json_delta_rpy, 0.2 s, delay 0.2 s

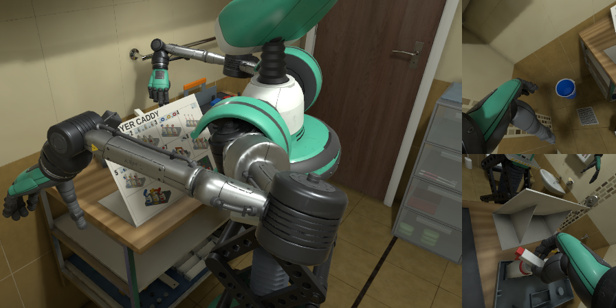R 520 -362 182, -2 0 -100, -40 92 0, 14, tips 15 32 124, 24 61 125, 5 61 125, -9 40 63, -21 39 57. L 301 438 335, -1 0 -100, -100 0 1, 96, tips 15 12 123, 21 -106 124, 4 -106 125, -12 -107 122, -28 -104 102. Base. Camera -162 834 797, 27 -81 -52, -94 -34 4

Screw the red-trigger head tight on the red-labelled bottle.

{"right": {"position": {"x": 0.4, "y": 0.0, "z": -1.2}, "rotation": {"roll": 0.1, "pitch": 0.0, "yaw": -9.0}, "grip": 0.00, "ring": {"ring_x": -0.9, "ring_y": 0.0, "ring_z": -2.5}, "little": {"little_x": -0.4, "little_y": -0.1, "little_z": -1.6}}}
